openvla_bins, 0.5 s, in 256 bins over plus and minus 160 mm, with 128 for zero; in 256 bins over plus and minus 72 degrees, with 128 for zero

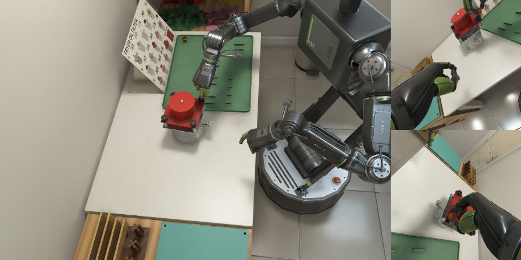R 43 -154 1480, -6 51 86, -34 80 -50, 12, tips 15 34 124, 24 62 125, 6 60 124, -10 43 56, -22 42 51. L 229 64 1326, 10 57 82, 97 12 -20, 0, tips 33 -78 95, 29 -109 122, 5 -40 64, -10 -38 58, -22 -37 55. Base. Camera 2087, -9 -57 -82

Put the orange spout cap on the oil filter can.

136 192 127 126 116 112 0 128 127 129 128 128 128 128 128 128 128 128 128 128 128 128 128 129 128 128 128 128 0 128 128 128 128 128 128 128 128 128 128 128 128 128 128 128 128 128 128
